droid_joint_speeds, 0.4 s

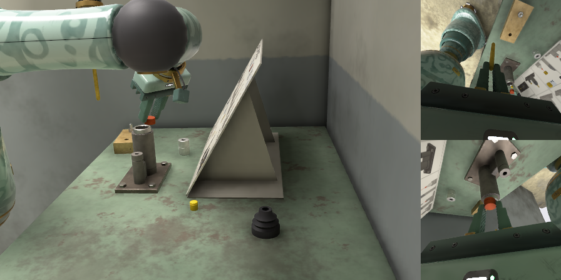R joints 102 59 -98 116 -85 70 -65, 426 -150 157, -6 56 -82, -100 -10 1, 22. L joints 129 39 -111 109 152 -90 144, 421 127 244, -15 -21 -97, 83 -55 0, 9. Torso joints 308. Base. Camera -6 -985 400, 55 78 -31, 81 -59 -5

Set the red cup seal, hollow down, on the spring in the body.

[-0.01, -0.06, 0.01, -0.03, 0.00, 0.01, -0.02, 0.83, 0.00, 0.00, 0.00, 0.00, 0.00, 0.00, 0.00, 1.00, 0.000, 0.000, 0.000, 0.000]
